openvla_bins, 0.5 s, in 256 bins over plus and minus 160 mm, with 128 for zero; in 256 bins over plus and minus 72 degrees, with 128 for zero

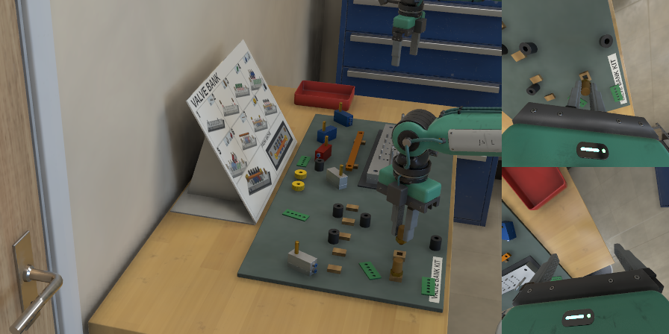R 435 -314 2131, -2 89 46, 57 -37 73, 110. L 291 123 1447, -2 89 46, 67 35 -65, 17. Base. Camera 837, 2 -89 -46

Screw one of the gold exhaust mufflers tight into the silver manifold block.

128 128 128 128 128 128 255 128 111 155 128 119 123 0 128 128 128
